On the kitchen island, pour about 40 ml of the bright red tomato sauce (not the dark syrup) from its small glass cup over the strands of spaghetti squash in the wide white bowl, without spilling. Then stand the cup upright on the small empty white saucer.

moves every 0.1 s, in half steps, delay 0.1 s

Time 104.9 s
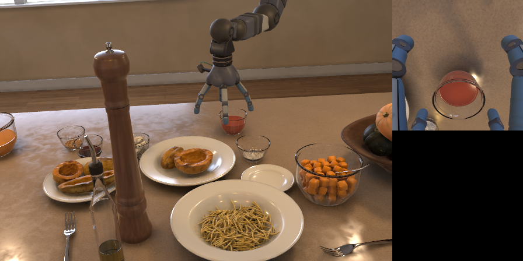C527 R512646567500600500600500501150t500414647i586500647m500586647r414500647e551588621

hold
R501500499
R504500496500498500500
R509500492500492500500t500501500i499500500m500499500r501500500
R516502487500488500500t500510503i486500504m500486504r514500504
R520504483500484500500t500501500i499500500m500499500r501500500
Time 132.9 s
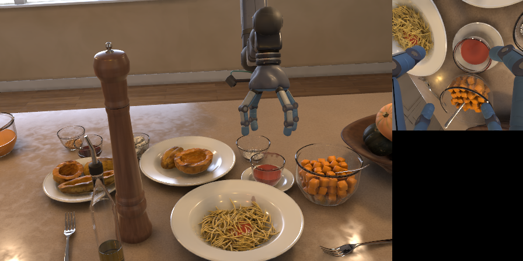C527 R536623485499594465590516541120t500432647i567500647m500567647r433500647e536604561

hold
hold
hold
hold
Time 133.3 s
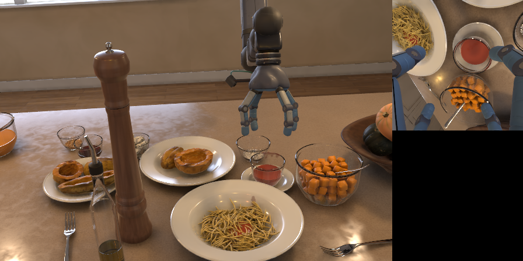C527 R536623485499594465590516541120t500432647i567500647m500567647r433500647e536604561

hold
hold
hold
hold
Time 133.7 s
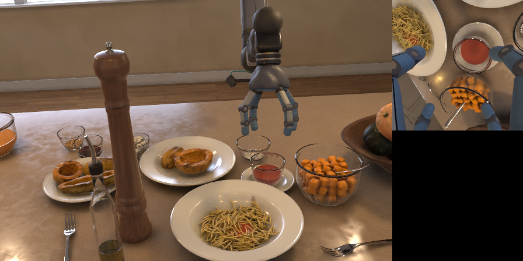C527 R536623485499594465590516541120t500432647i567500647m500567647r433500647e536604561

hold
hold
hold
hold
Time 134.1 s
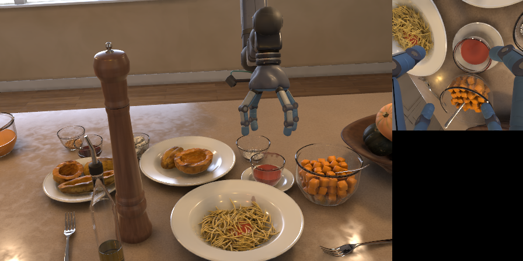C527 R536623485499594465590516541120t500432647i567500647m500567647r433500647e536604561

hold
hold
hold
hold
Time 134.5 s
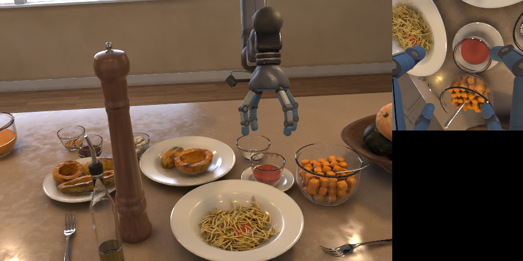C527 R536623485499594465590516541120t500432647i567500647m500567647r433500647e536604561

hold
hold
hold
hold
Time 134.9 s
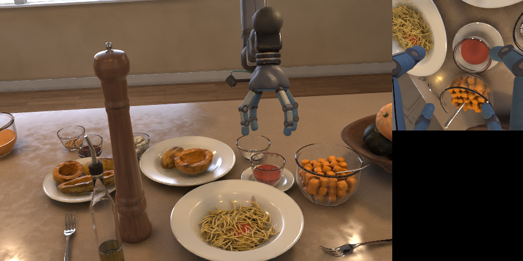C527 R536623485499594465590516541120t500432647i567500647m500567647r433500647e536604561

hold
hold
hold
hold
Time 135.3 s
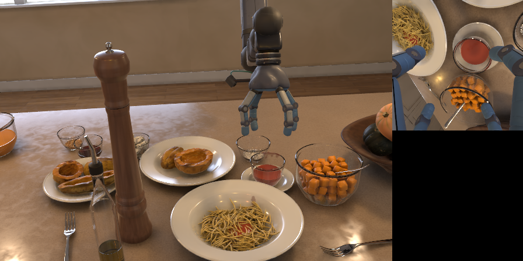C527 R536623485499594465590516541120t500432647i567500647m500567647r433500647e536604561

done
